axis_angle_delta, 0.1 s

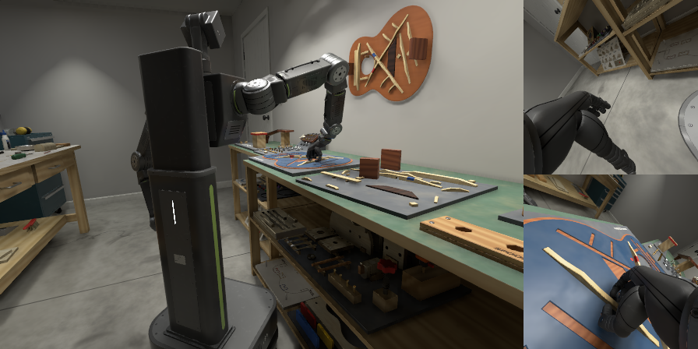R 504 -293 800, 0 0 -100, 42 91 0, 7, tips 15 25 90, 15 53 92, 5 36 62, -8 34 55, -18 33 50. L 128 289 436, 6 5 -100, -98 -21 -7, 81, tips 13 10 103, 18 -89 104, 3 -90 105, -11 -90 102, -24 -88 86. Base. Camera -769 -599 1035, 88 41 -22, 41 -91 -5

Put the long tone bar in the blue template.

right position: 0.1 0.0 0.9; rotation: -0.86 0.51 0.00 0.1; gripper: 0.9; thumb: 0.0 0.0 0.0; index: -0.1 0.4 0.2; middle: 0.0 0.0 0.0; ring: 0.0 0.0 -0.1; little: 0.0 0.0 0.0
left position: 0.0 0.0 0.0
base: 0.0 0.0 0.0
